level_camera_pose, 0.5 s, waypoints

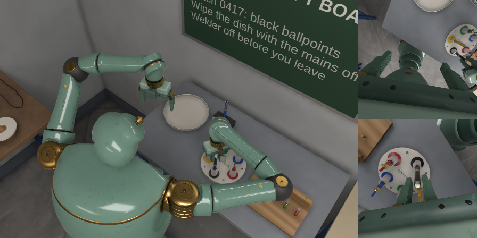R 124 1167 690, 0 100 0, -94 0 -34, 22. L -111 965 825, 0 100 0, 93 0 -36, 110. Base. Camera 2166, -2 79 61, 100 3 0
R531792422500600500406500466022 L472741456500600500593500464110 B500500500

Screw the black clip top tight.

R531792423500600499407500464000
